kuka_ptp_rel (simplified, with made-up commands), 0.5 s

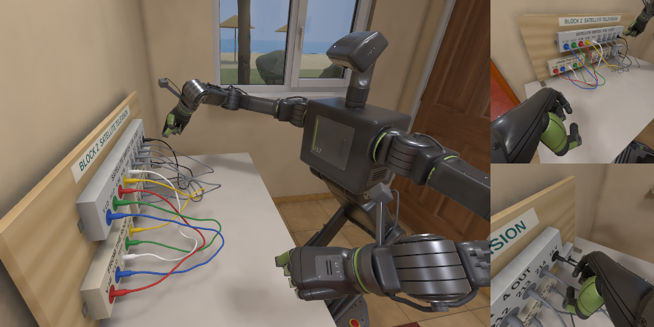R joints 95 53 -78 98 55 -107 144, 567 -359 238, 56 11 -82, -11 -97 -20, 10, tips 18 29 106, 18 65 108, 6 43 74, -10 41 65, -21 40 58. L joints 89 77 -84 94 130 -65 -7, 446 298 189, -29 -50 -82, -87 49 0, 10, tips 17 -29 106, 17 -65 108, 6 -44 74, -10 -40 66, -22 -39 60. Torso joints 375. Base. Camera 707 537 574, -43 -78 -45, -88 46 3

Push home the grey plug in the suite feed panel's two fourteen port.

R: PTP_REL {A1 -0.11, A2 4.41, A3 1.92, A4 8.23, A5 0.65, A6 0.67, A7 -0.07}
R: GRIP(9.7)
R: SET_little({little_x -0.3, little_y -1.1, little_z 1.0})
L: PTP_REL {A1 -0.08, A2 -0.14, A3 -0.04, A4 -0.21, A5 0.02, A6 0.01, A7 -0.10}
L: GRIP(10.1)
